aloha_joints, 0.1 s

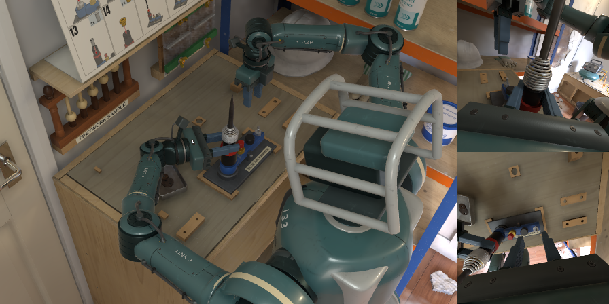R joints 115 59 -107 100 -76 93 38, 454 -310 1074, -1 0 -100, 2 -100 0, 36. L joints 80 1 -105 55 3 68 73, 422 -181 1030, -55 -83 -8, -84 55 0, 34. Torso joints 419. Base. Camera -122 599 2101, 38 -53 -76, -79 -61 4
[1.404, 0.019, -1.826, 0.957, 0.045, 1.184, 1.276, 0.31, 2.013, 1.029, -1.870, 1.745, -1.328, 1.621, 0.671, 0.32, 0.419, 0.000, 0.000, 0.000]

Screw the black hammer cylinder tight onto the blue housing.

[1.393, -0.097, -1.835, 0.731, 0.022, 1.423, 1.285, 0.23, 2.014, 1.028, -1.870, 1.747, -1.327, 1.621, 0.674, 0.32, 0.419, 0.000, 0.000, 0.000]
